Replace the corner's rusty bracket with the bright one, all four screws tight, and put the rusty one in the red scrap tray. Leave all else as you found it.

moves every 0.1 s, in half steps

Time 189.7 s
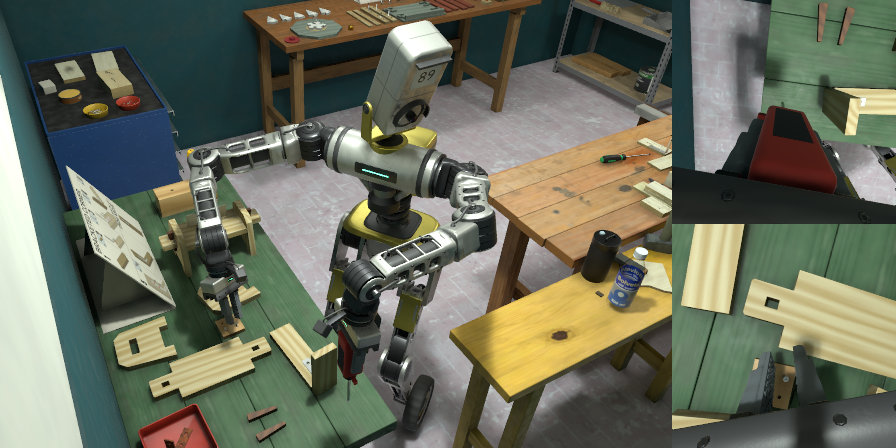C539 R441775493518593468446482418020e414718581 L510738433492600497461500592042e573687478

R461554525523558484500
R479538514514532490500
R493514504
hold
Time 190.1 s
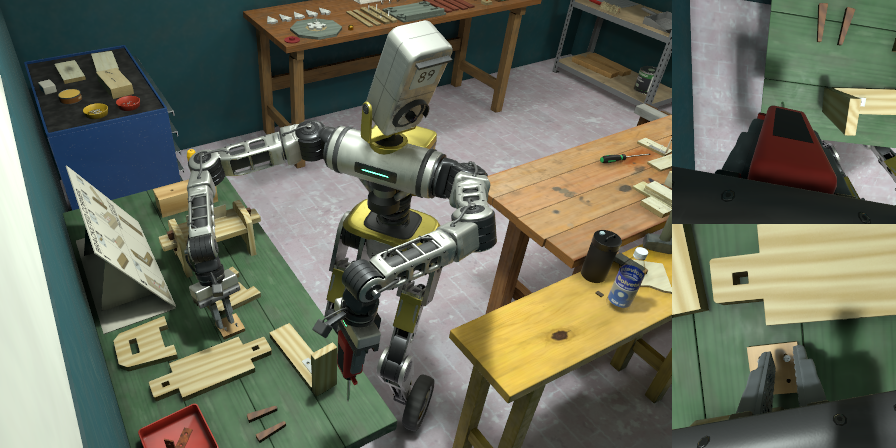C539 R434784497519595476420501441020e414721581 L510738433492600497461500592042e573687478

hold
R501510502491500496500
R501520502485500491500
R499524504482500488500
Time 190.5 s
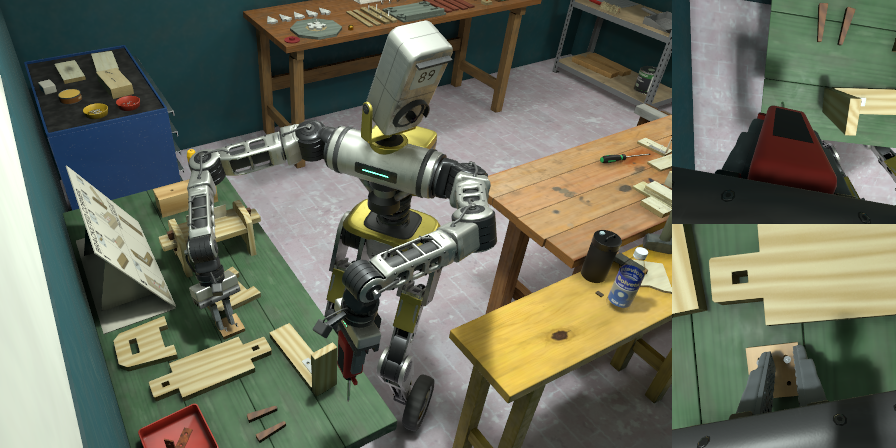C539 R434785497521594472419500441020e414722584 L510738433492600497461500592042e573687478

R499520502482500488500
R501514502488500493500
hold
R500500500
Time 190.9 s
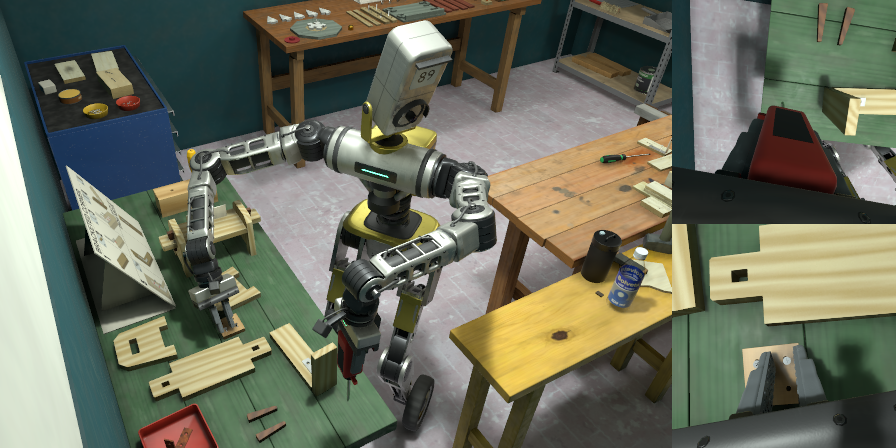C539 R434789498526589463420499441020e414725588 L510738433492600497461500592042e573687478

hold
hold
R500500500499500498500
R500502500501500496497
hold
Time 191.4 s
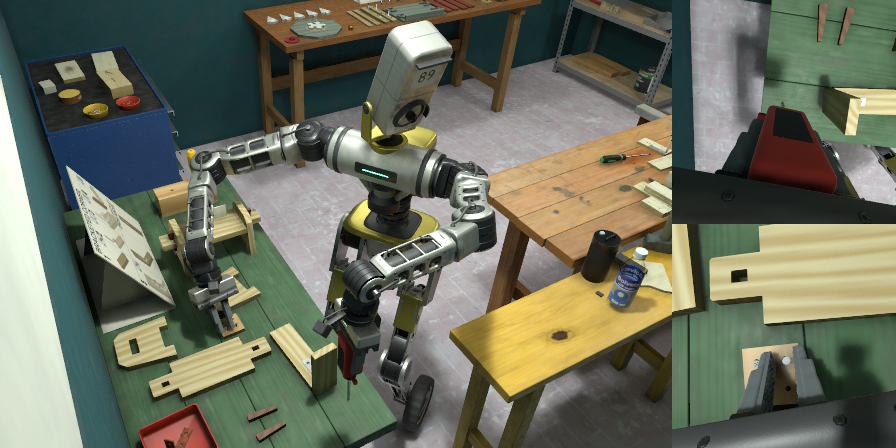C539 R434789498527589463420500441020e414725588 L510738433492600497461500592042e573687478

R502500499500500500497
hold
R500500500500500500497
hold
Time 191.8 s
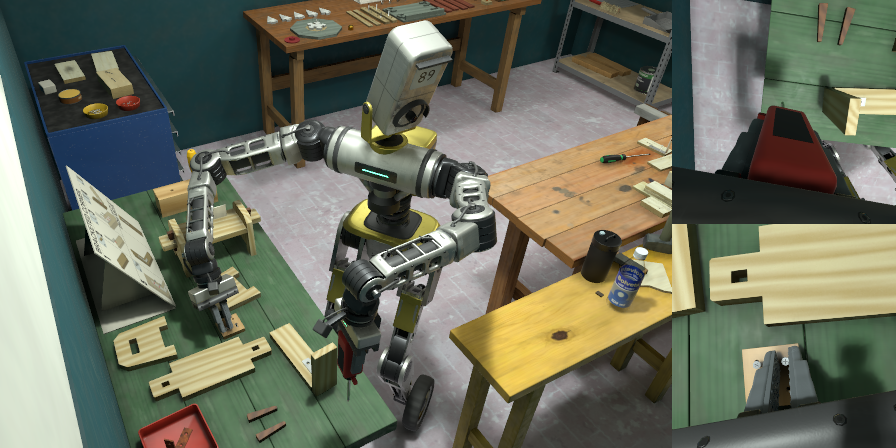C539 R434789497528589463419500441011e414725588 L510738433492600497461500592042e573687478

R500500500500500500497
hold
R500498500500500500497
hold
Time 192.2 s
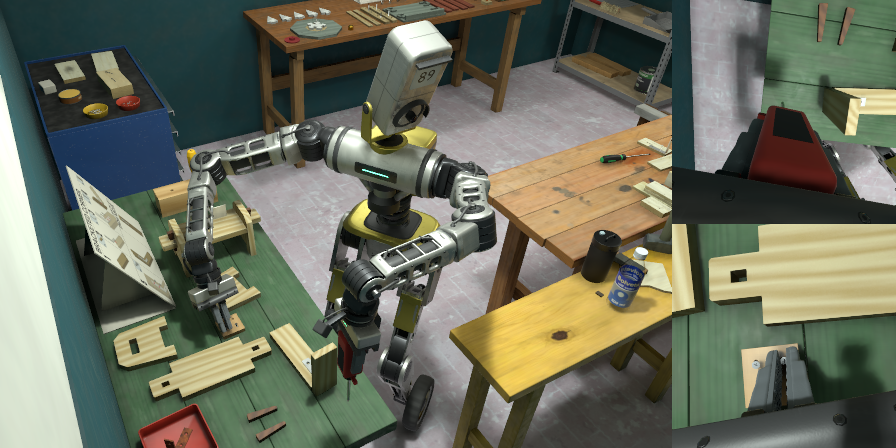C539 R433789497528589463419501441007e414725588 L510738433492600497461500592042e573687478

R500500500
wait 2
R501486502
R501474502
R500478500
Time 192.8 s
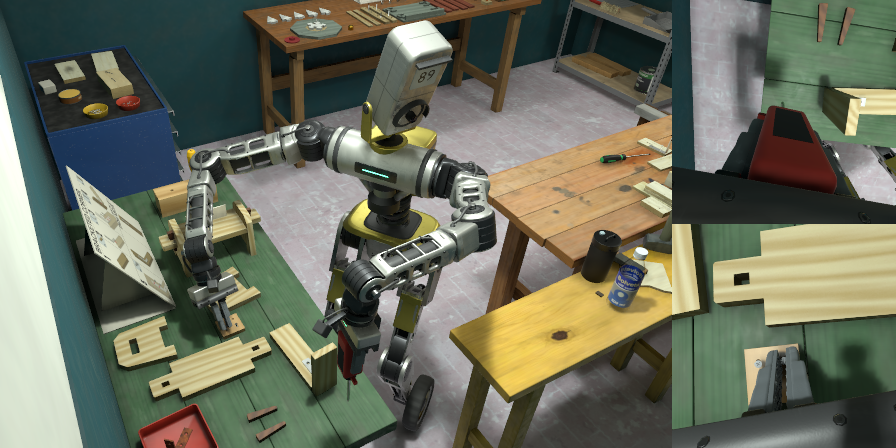C539 R434787497528589463419500441007e414724589 L510738433492600497461500592042e573687478

R500492500501500502500
hold
hold
R531484484501494502500e502490477
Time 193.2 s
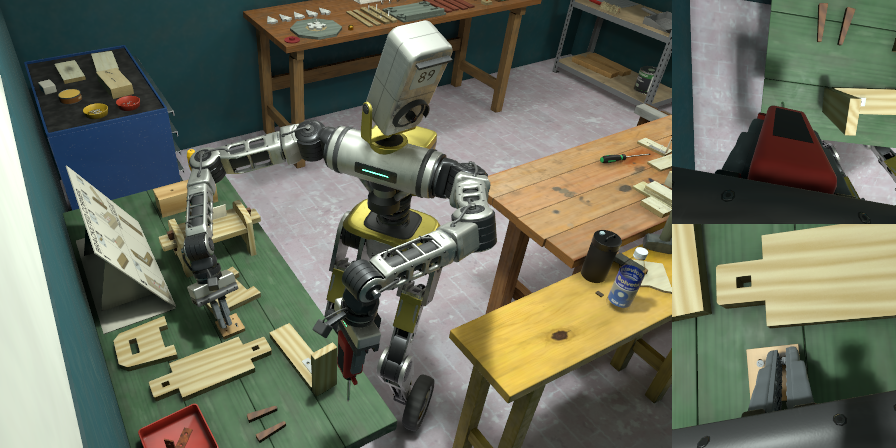C539 R434786497527589463419500441007e413724589 L510738433492600497461500592042e573687478

R562468467503488503500e506486453
R581470456503484505500e514492434
R583484453505484505500e520498428
R585490453505484505500
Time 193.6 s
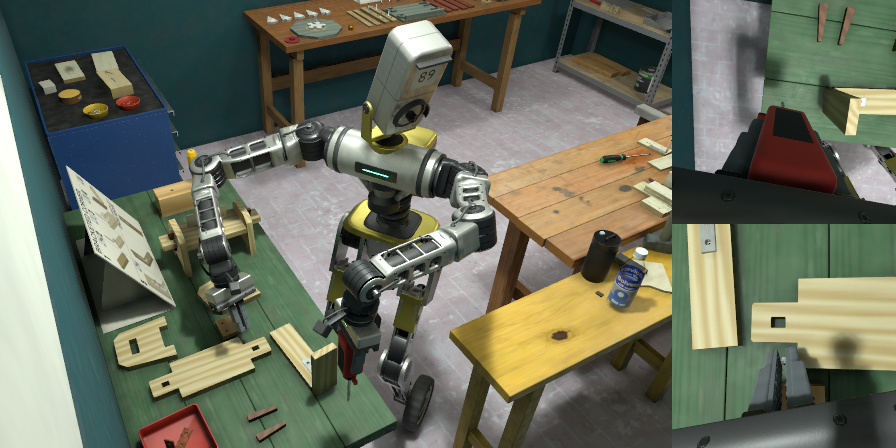C539 R449780489528591468426499433007e416722576 L510738433492600497461500592042e573687478

R587492452504484507500
R587492452504484507500
R587492452503484505500
R585490453503484505500e550492423
